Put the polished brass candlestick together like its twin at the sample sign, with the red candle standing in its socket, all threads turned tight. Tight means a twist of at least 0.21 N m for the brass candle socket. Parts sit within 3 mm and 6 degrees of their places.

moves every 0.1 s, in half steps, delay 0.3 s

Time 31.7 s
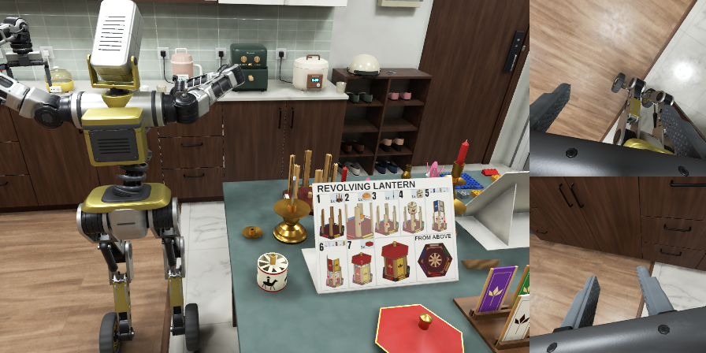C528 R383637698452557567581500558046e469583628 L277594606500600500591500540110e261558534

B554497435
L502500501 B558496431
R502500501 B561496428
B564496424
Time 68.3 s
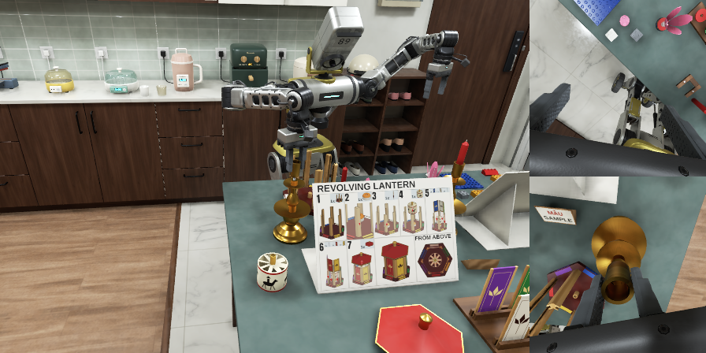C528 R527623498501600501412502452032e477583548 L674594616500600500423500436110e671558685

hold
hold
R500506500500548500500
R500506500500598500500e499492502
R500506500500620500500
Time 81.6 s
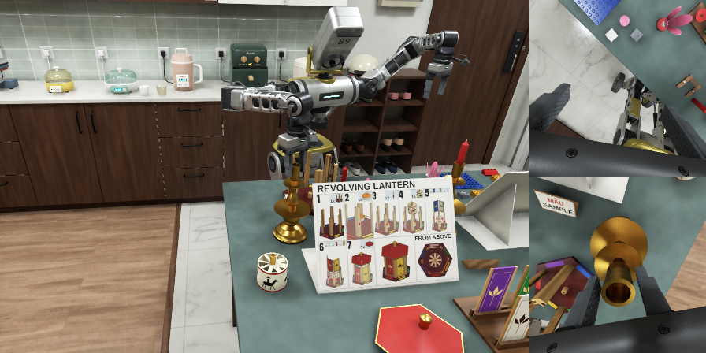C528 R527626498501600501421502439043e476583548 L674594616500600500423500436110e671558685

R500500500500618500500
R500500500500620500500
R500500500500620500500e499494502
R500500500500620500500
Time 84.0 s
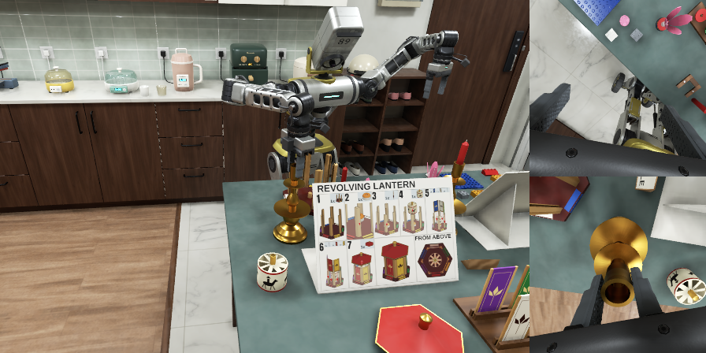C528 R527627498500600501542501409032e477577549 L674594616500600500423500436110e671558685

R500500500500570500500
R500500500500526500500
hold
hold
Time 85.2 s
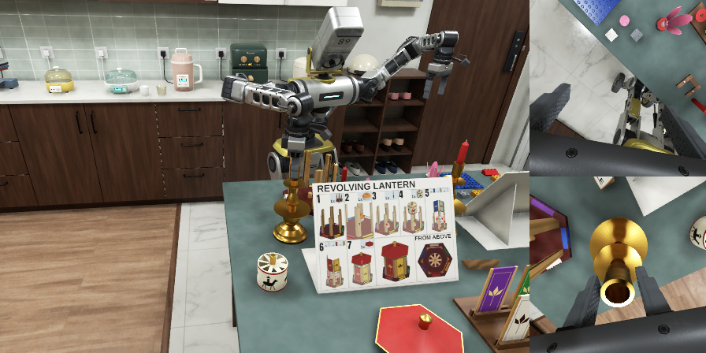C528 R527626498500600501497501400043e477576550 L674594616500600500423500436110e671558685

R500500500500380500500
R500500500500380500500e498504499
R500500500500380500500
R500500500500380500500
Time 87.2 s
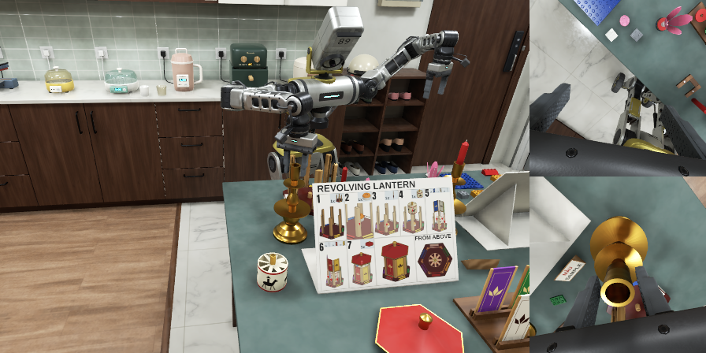C528 R527627498502600499405502531043e476583548 L674594616500600500423500436110e671558685

R500500500500428500500
Re499496502
hold
R500500500
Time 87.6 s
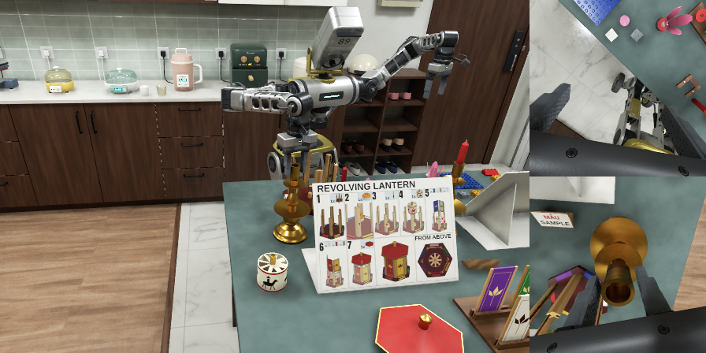C528 R527626498501600501414501449043e476584548 L674594616500600500423500436110e671558685

R500502500500502500460
R500500500500518500460
R500500500500542500462
R500500500500576500500
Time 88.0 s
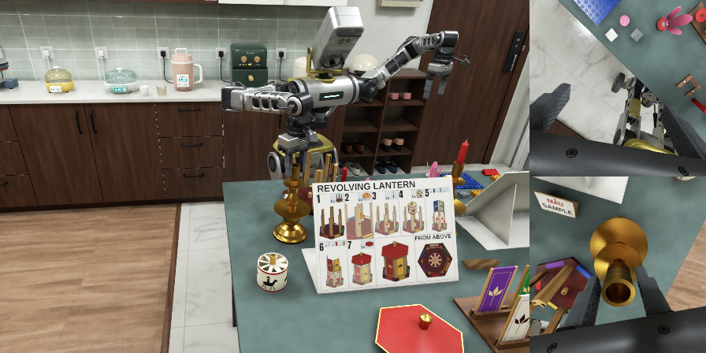C528 R527626498501600501421501439043e476583548 L674594616500600500423500436110e671558685

R500500500500604500500e498494503
R500500500500618500500
R500500500500620500500
R500500500500620500500e499494502
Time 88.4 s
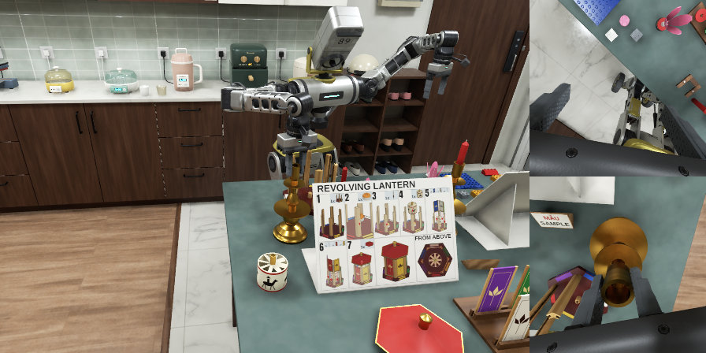C528 R527627497501600500406501466031e476584548 L674594616500600500423500436110e671558685

R500500500500620500500
R500500500500620500500
R500500500500620500500e502494501
R500500500500620500500
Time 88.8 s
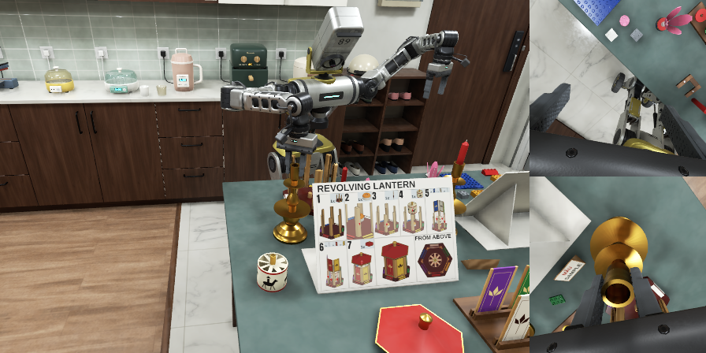C528 R527627497501600499414502551031e476583549 L674594616500600500423500436110e671558685

R500500500500620500500
R500500500500620500500e502492501
R500500500500620500500
R500500500500620500500
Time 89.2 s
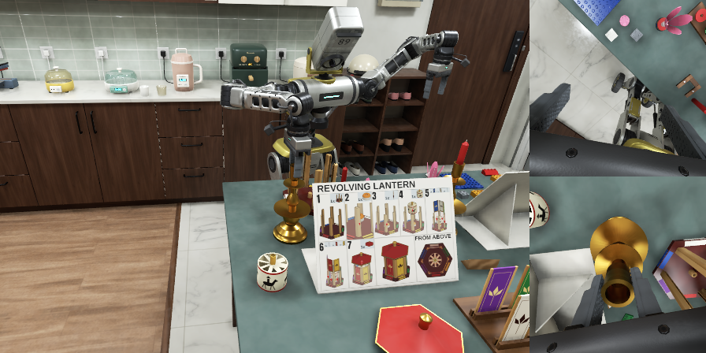C528 R527627497500600498484502599031e476582549 L674594616500600500423500436110e671558685

R500500500500620500500e505490499
R500500500500620500500
R500500500500620500500
R500500500500618500500
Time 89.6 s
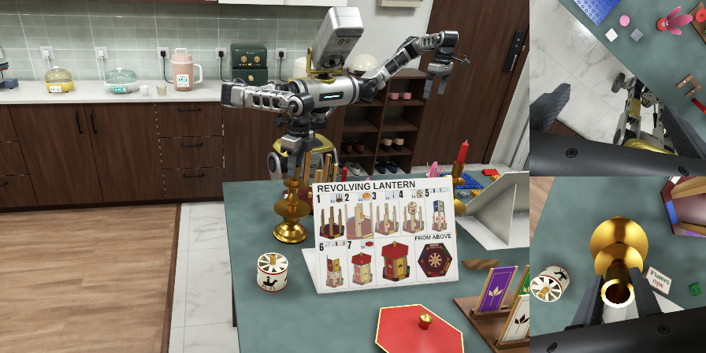C528 R527627497499600499566502575031e476581549 L674594616500600500423500436110e671558685

R500500500500620500500e504490500
R500500500500620500500
R500500500500620500500
R500500500500620500500e501492503
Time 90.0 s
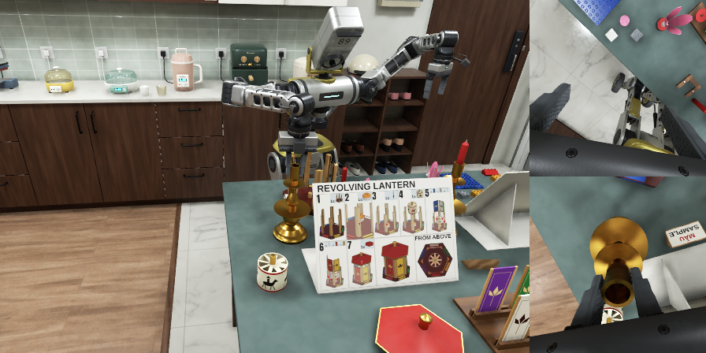C528 R527627498499600500600501496031e477580549 L674594616500600500423500436110e671558685

R500500500500620500500
R500500500500620500500
R500500500500620500500
R500500500500620500500e500488504
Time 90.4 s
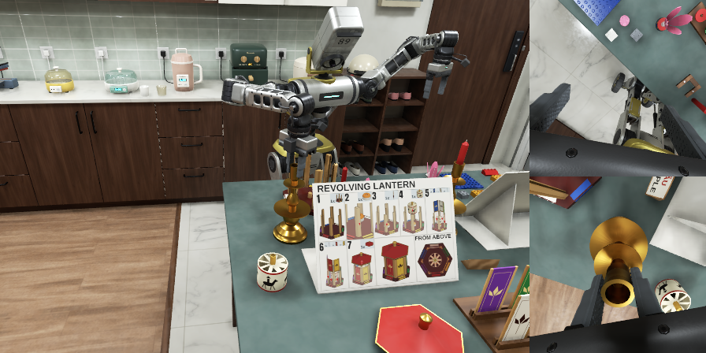C528 R527627498499600501561501420031e477578549 L674594616500600500423500436110e671558685

R500500500500612500500
R500500500500570500500
R500500500500526500500
hold
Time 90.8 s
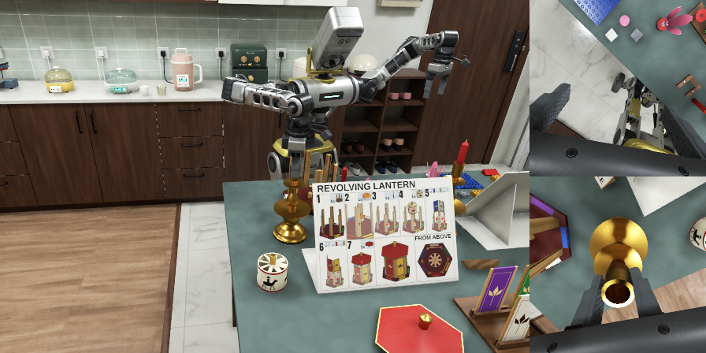C528 R527627498500600501477501403031e477576549 L674594616500600500423500436110e671558685

hold
R500500500500480500512
R500500500500456500500
R499500502500426500500
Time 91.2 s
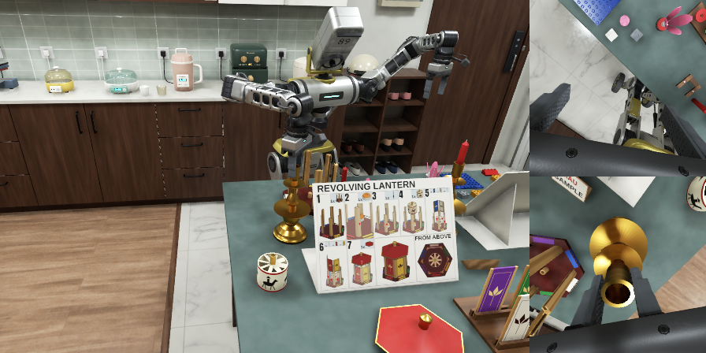C528 R527627498501600501448501415031e477576550 L674594616500600500423500436110e671558685

R499500502500400500500e501502498
R498500499500386500500
R501500498500382500500
R500502500500382500500
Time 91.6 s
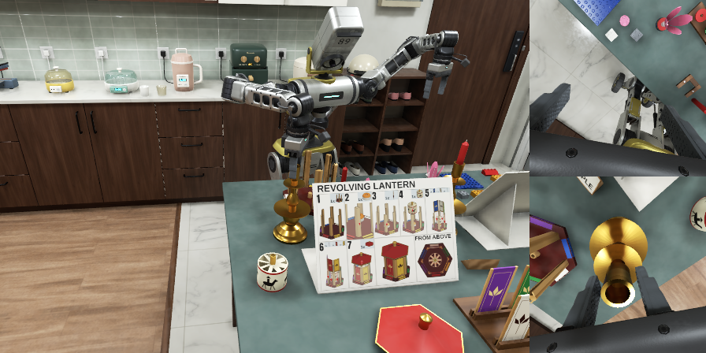C528 R527627498500600501476501403043e477577549 L674594616500600500423500436110e671558685

R500500500500382500500e501502498
R498498499500384500500
R500498500500384500500
R500502500500382500500e498504499
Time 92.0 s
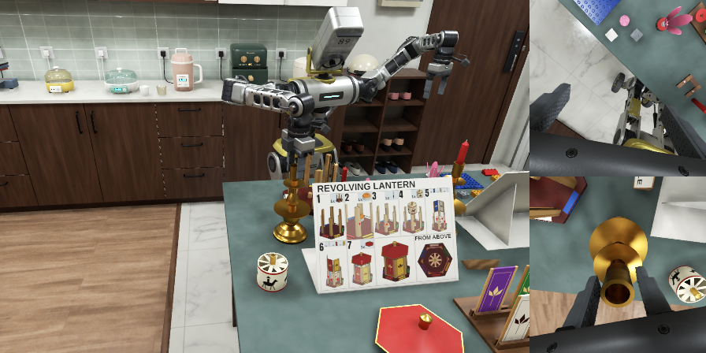C528 R527627498499600501558501418043e477578549 L674594616500600500423500436110e671558685

R500502500500382500500
R500500500500382500500
R500500500500384500500
R501500498500384500500e500502500
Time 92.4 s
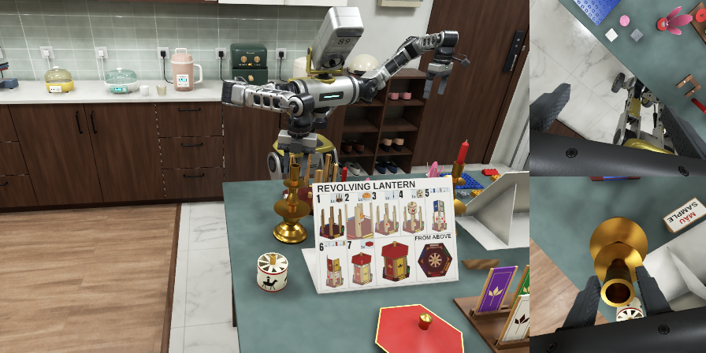C528 R527627498499600500600501491043e477579549 L674594616500600500423500436110e671558685

R500500500500382500500
R502498501500382500500
R500500500500384500500e497504501
R500500500500384500500
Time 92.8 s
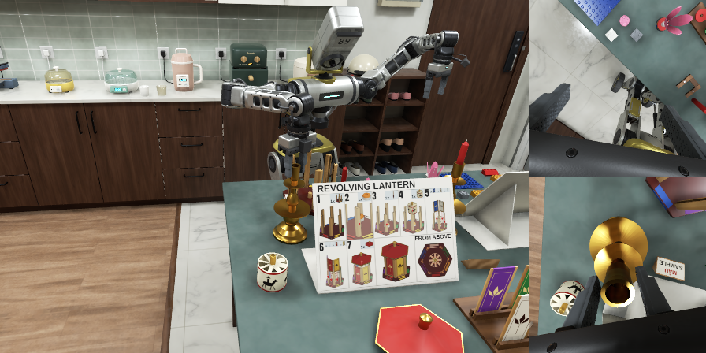C528 R527627497499600499572501570043e476580549 L674594616500600500423500436110e671558685

R500500500500390500500
R500500500500430500500
hold
R500500500500496500500
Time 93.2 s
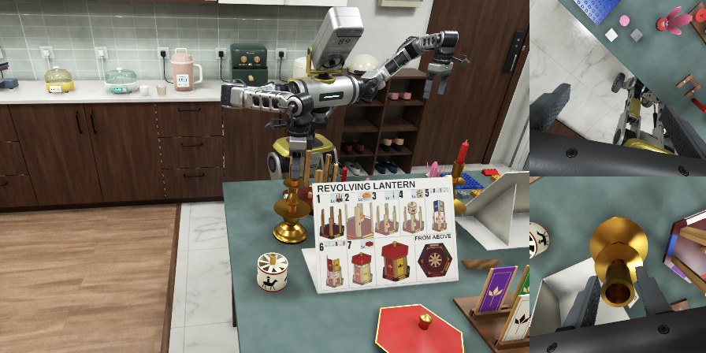C528 R527627497500600499494501600043e476582549 L674594616500600500423500436110e671558685

hold
hold
R500500500500520500460e498494503
R500500500500544500460
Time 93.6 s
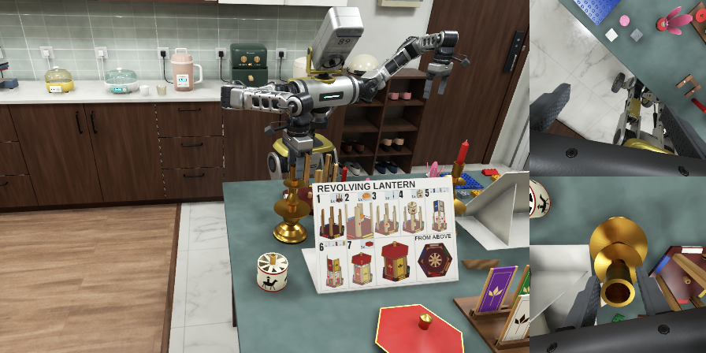C528 R527627497501600499463501593043e476582549 L674594616500600500423500436110e671558685

R500500500500572500468
R500500500500594500500
R500500500500604500500e502492501
R500500500500606500500
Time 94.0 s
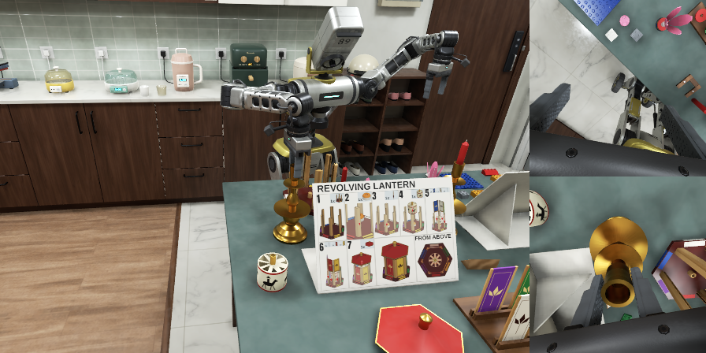C528 R527627497501600499478501597032e476582549 L674594616500600500423500436110e671558685

R500500500500606500500
R500500500500606500500e505490499
R500500500500608500500
R500500500500608500500
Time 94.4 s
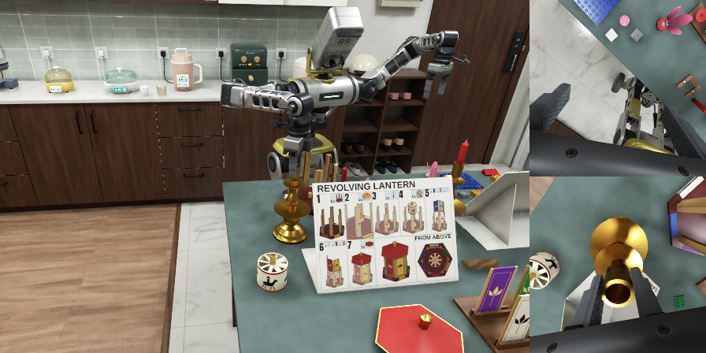C528 R527627497500600499548501588032e476581549 L674594616500600500423500436110e671558685

R500500500502606501500
R500500500502604501500e504492500
R500500500500594500500
R500500500500580500500
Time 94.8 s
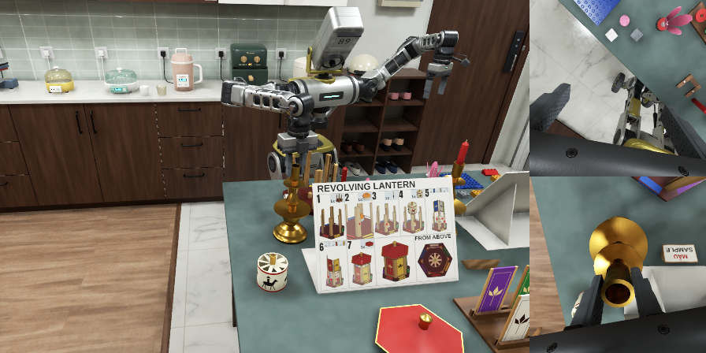C528 R527627498499600499596501527032e477580549 L674594616500600500423500436110e671558685

R500500500500574500500
R500500500500568500500
R500500500500544500500
hold
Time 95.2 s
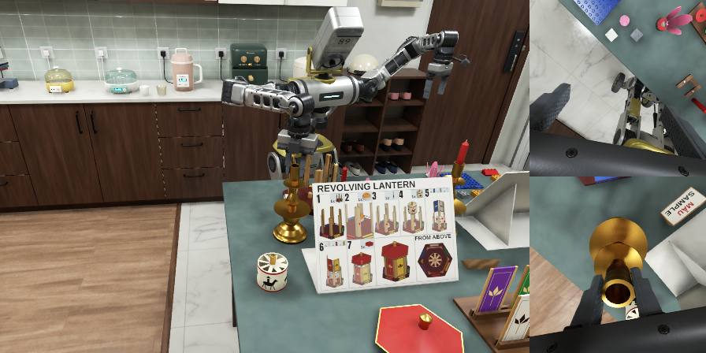C528 R527627498499600500592501462032e477579549 L674594616500600500423500436110e671558685

hold
hold
R500500500500504500523
hold
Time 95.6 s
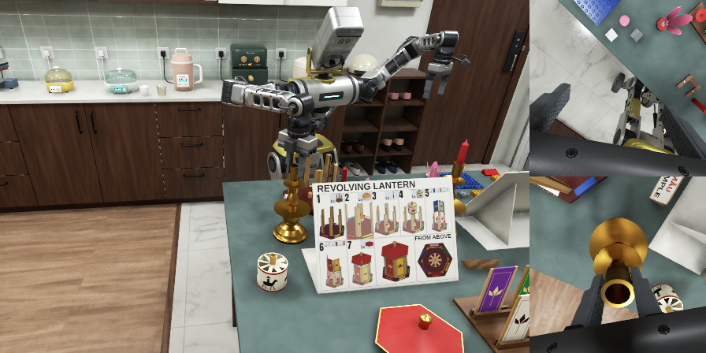C528 R527627498500600501576501435031e477579549 L674594616500600500423500436110e671558685

hold
hold
hold
hold
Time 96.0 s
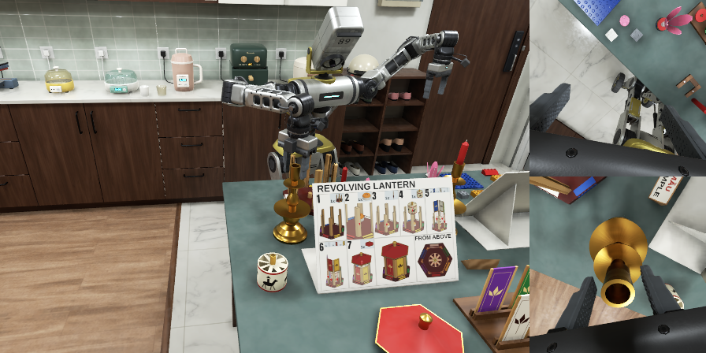C528 R527627498500600501575501434054e477579549 L674594616500600500423500436110e671558685

R506498506
R514494515
R531488534500498500500e502486504
R547482555500494500500e504480505
R562480573500486500500
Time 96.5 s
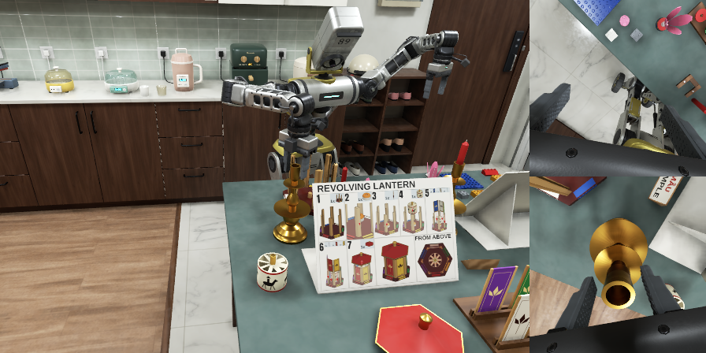C528 R527627498500600501575501434054e477579549 L674594616500600500423500436110e671558685

R569484584500480500500
R571490593500474500500
R572494595501468498500
R571496597501464498500e529476494
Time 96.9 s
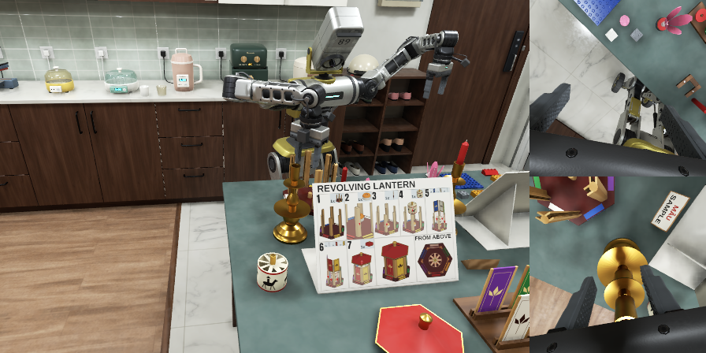C528 R538623511499600500579501439054e478576550 L674594616500600500423500436110e671558685

R570500599501462498500e539472493
R569502600501462498500
R567504599501462498500
R567510599501460498500
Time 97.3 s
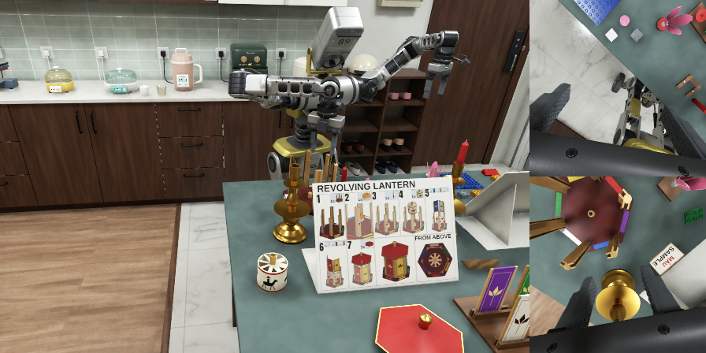C528 R554622531500600500592500460054e483572548 L674594616500600500423500436110e671558685

R567516599500460500500
R564526596500460500500e584480491
R563538590503458499500
R557556580503456499500
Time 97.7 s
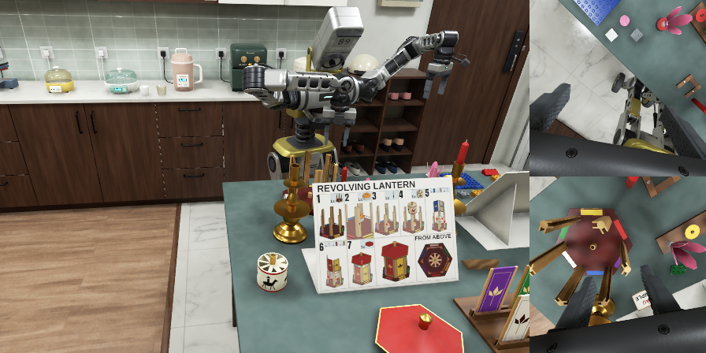C528 R568624553500600499599500488054e494567546 L674594616500600500423500436110e671558685

R550570569501456498500
R540584551501456498500
R526586534501458498500e561538491
R514570520500468500500
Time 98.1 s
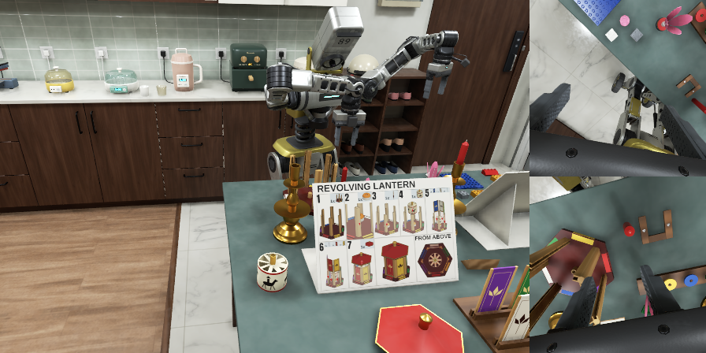C528 R581633571500600500598500520054e514565543 L674594616500600500423500436110e671558685

R507546509500480500500
R502524501
hold
hold
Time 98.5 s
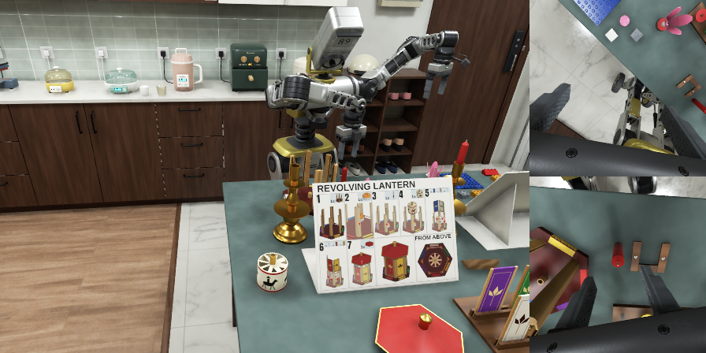C528 R586649578500600500589501545054e527572542 L674594616500600500423500436110e671558685

hold
R500510500500500500490
R500524500
R500544500
R500558500
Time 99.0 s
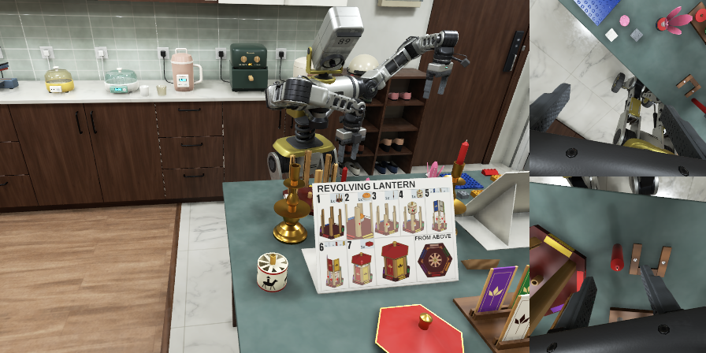C528 R586651578500600500588500547054e528574541 L674594616500600500423500436110e671558685

R499558502
R500548500
R500532500
R500518500
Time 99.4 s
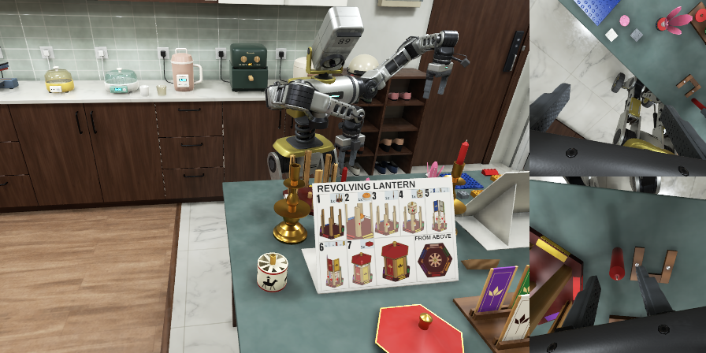C528 R586660578500600500588500547044e531579540 L674594616500600500423500436110e671558685

hold
hold
hold
R500500500498500499472
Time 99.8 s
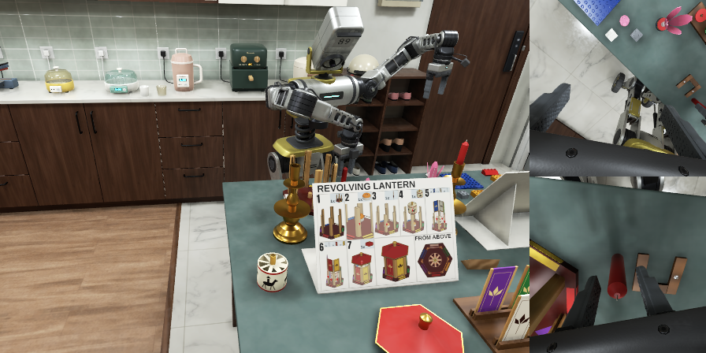C528 R586667578500600500588500547044e533584539 L674594616500600500423500436110e671558685

hold
hold
hold
hold
R500500500500500500496
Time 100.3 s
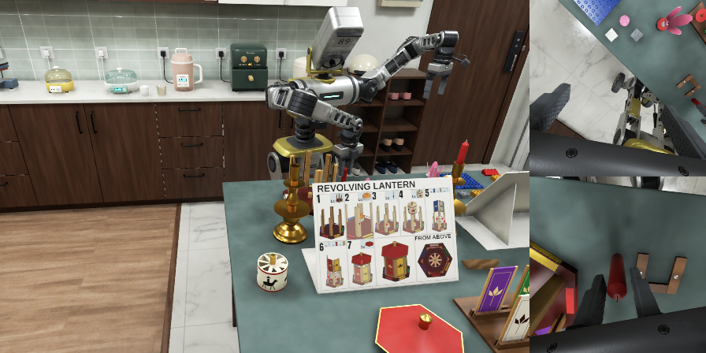C528 R586668578500600499588500547019e533584539 L674594616500600500423500436110e671558685

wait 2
R500488500e497490501
R500474500500502500500e492478502
R500450496500508500500e484468504
R500432488502516501500e474460505
R500420472502530501500
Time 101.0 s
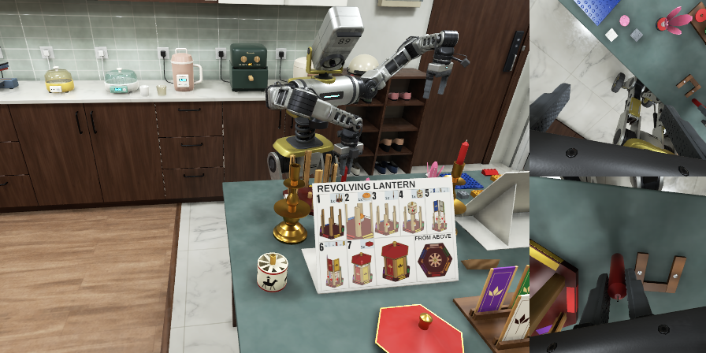C528 R586666578500600499589500547019e533583539 L674594616500600500423500436110e671558685

R501418454500542500500
R504418433500554500500
R504420419500564500500
R499422411500568500500
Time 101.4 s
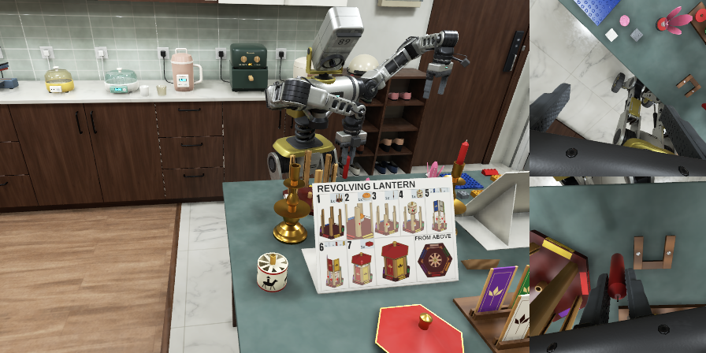C528 R586651574500600500595500531019e527575541 L674594616500600500423500436110e671558685

R494426408500568500500
R484434405500566500500e463474511
R475440404499564502500
R463444404499560502500
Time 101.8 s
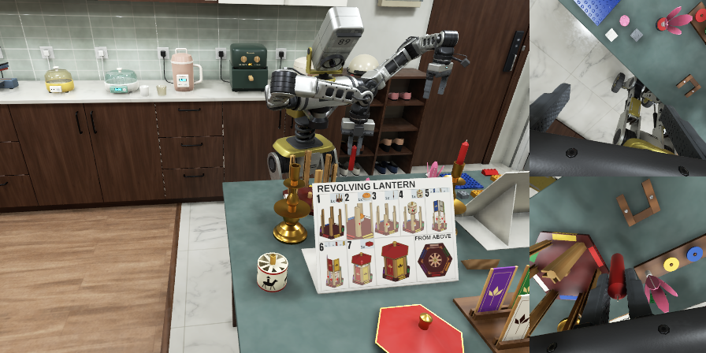C528 R586634556501600500599499485019e517569542 L674594616500600500423500436110e671558685

R454450404500558500500
R444456405498554499500
R435462409497550501500
R429462415499548502500e462494510
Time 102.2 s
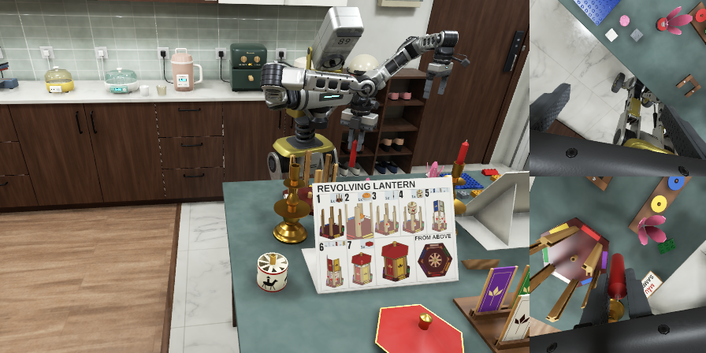C528 R580621536500600501581500442019e509564544 L674594616500600500423500436110e671558685

R425460419500548500500e465492512
R420458427500546500500e465494512
R412456437499544502500
R407454445499542502500
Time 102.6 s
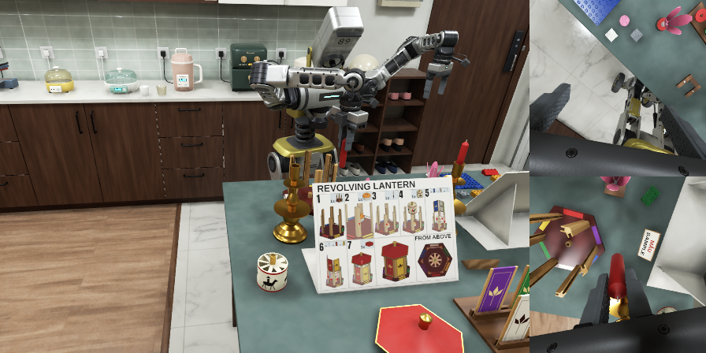C528 R565612517501600500554500416019e500564546 L674594616500600500423500436110e671558685

R405454456499538502500
R411460466500534500500
R421470472500530500500e470496515
R444482481500522500500
